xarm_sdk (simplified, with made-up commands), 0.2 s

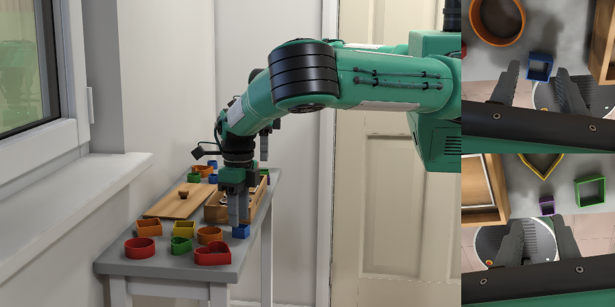R 522 -193 89, 0 1 -100, 10 -99 -1, 35. L 523 214 44, 0 0 -100, -24 -97 0, 43. Base. Camera 296 1447 484, 19 -96 -23, -98 -19 -1
right.set_servo_cartesian([522.5, -192.6, 89.5, -179.6, -0.3, 5.8])
right.set_gripper_position(268)
left.set_servo_cartesian([522.9, 214.3, 44.2, 179.9, -0.1, -13.7])
left.set_gripper_position(332)
base.move(0.0, 0.0, 0.0)

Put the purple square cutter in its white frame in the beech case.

right.set_servo_cartesian([519.2, -207.7, 58.6, -179.8, 0.0, 6.4])
left.set_servo_cartesian([522.6, 213.6, 44.4, 179.9, -0.1, -13.7])
base.move(0.0, 0.1, 0.0)
